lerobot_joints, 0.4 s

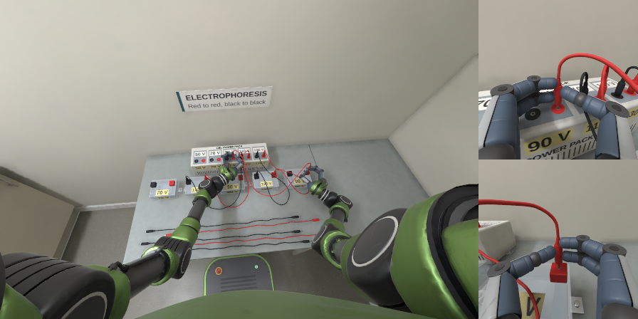R joints 48 12 47 88 -92 -36, 554 -420 920, 100 8 3, 8 -99 6, 5, tips 0 -11 128, 12 10 131, -12 11 131. L joints -17 9 58 113 -46 -36, 651 -29 959, 95 -31 3, -31 -95 -7, 4, tips 0 11 128, 12 -10 130, -12 -11 131. Torso joints 747. Base. Camera 103 -8 1740, 55 -5 -84, -9 -100 0
{"right_j1.pos": 48.3, "right_j2.pos": 11.8, "right_j3.pos": 46.6, "right_j4.pos": 87.6, "right_j5.pos": -92.1, "right_j6.pos": -35.8, "right_grip.pos": 4, "right_thumb_x.pos": 0.0, "right_thumb_y.pos": -11.3, "right_thumb_z.pos": 127.8, "right_index_x.pos": 11.5, "right_index_y.pos": 10.1, "right_index_z.pos": 130.6, "right_middle_x.pos": -11.5, "right_middle_y.pos": 11.4, "right_middle_z.pos": 131.3, "left_j1.pos": -16.7, "left_j2.pos": 8.9, "left_j3.pos": 58.2, "left_j4.pos": 113.0, "left_j5.pos": -45.7, "left_j6.pos": -36.3, "left_grip.pos": 3, "left_thumb_x.pos": 0.0, "left_thumb_y.pos": 11.3, "left_thumb_z.pos": 128.1, "left_index_x.pos": 11.5, "left_index_y.pos": -9.6, "left_index_z.pos": 130.4, "left_middle_x.pos": -11.5, "left_middle_y.pos": -10.8, "left_middle_z.pos": 130.8, "t1.pos": 746.9, "forward.pos": 0.0, "left.pos": 0.0, "turn_left.pos": 0.0}

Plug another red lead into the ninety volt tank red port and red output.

{"right_j1.pos": 48.4, "right_j2.pos": 14.2, "right_j3.pos": 40.4, "right_j4.pos": 87.4, "right_j5.pos": -92.1, "right_j6.pos": -39.5, "right_grip.pos": 0, "right_thumb_x.pos": 0.0, "right_thumb_y.pos": 2.6, "right_thumb_z.pos": 117.8, "right_index_x.pos": 11.5, "right_index_y.pos": -1.9, "right_index_z.pos": 123.1, "right_middle_x.pos": -11.5, "right_middle_y.pos": -1.3, "right_middle_z.pos": 123.3, "left_j1.pos": -16.6, "left_j2.pos": 10.1, "left_j3.pos": 54.3, "left_j4.pos": 115.3, "left_j5.pos": -46.8, "left_j6.pos": -39.6, "left_grip.pos": 0, "left_thumb_x.pos": 0.0, "left_thumb_y.pos": -3.3, "left_thumb_z.pos": 117.3, "left_index_x.pos": 11.5, "left_index_y.pos": 3.2, "left_index_z.pos": 122.6, "left_middle_x.pos": -11.5, "left_middle_y.pos": 3.0, "left_middle_z.pos": 122.9, "t1.pos": 746.7, "forward.pos": 0.0, "left.pos": 0.0, "turn_left.pos": 0.0}
